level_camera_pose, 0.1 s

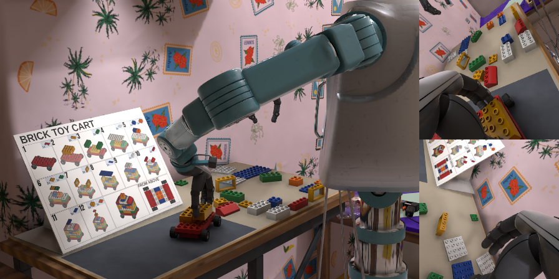R 159 378 1850, 0 100 0, -100 0 2, 42, tips 15 18 124, 24 75 125, 6 75 125. L -33 510 1423, 1 100 -2, -31 -2 -95, 57, tips 16 -11 124, 25 -83 125, 7 -83 125. Base. Camera 585, -1 23 97, 100 2 0
R540594712500600500400500502042t500500500i500500500m500500500 L492627606501600498469498405057t500500500i500500500m500500500 B500500500

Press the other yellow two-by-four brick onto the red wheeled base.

Rt500499500 L491629606501600498469498405043t503462490i498521497m499521495
